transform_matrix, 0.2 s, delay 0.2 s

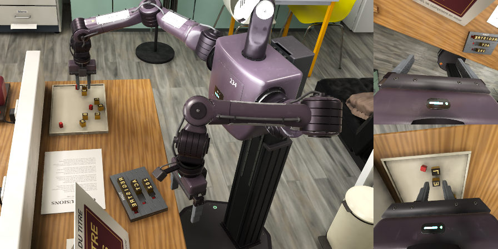R 455 -596 874, 0 0 -100, -96 27 0, 33. L 457 331 1127, 0 0 -100, 0 -100 0, 110. Base. Camera 881 973 2029, -41 -65 -64, -89 45 10
right matrix: -0.272 -0.962 -0.001 0.455 -0.962 0.272 -0.003 -0.596 0.003 0.000 -1.000 0.874; gripper: 0.033
left matrix: 1.000 0.000 -0.002 0.457 0.000 -1.000 0.002 0.331 -0.002 -0.002 -1.000 1.127; gripper: 0.110
base: 0.000 0.000 0.000

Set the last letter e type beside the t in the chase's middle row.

right matrix: -0.271 -0.962 -0.001 0.455 -0.962 0.271 -0.003 -0.594 0.003 0.000 -1.000 0.875
